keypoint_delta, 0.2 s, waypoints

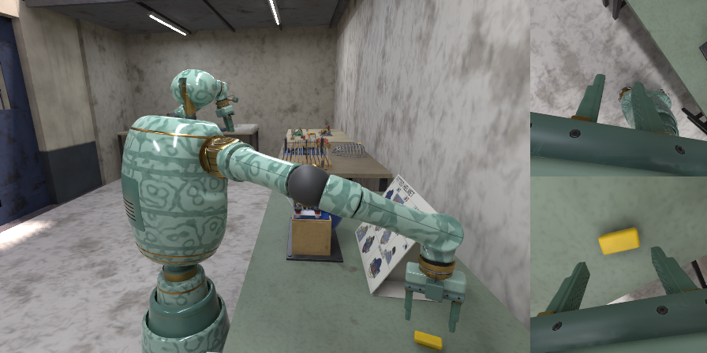R 362 491 571, 1 100 -2, 89 -2 -46, 76. L -182 158 1559, 22 97 13, 52 0 -85, 33. Base. Camera 1327, 0 26 97, 100 2 0

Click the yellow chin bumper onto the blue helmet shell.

R501501500500500501500500501 L500500500 B500500500
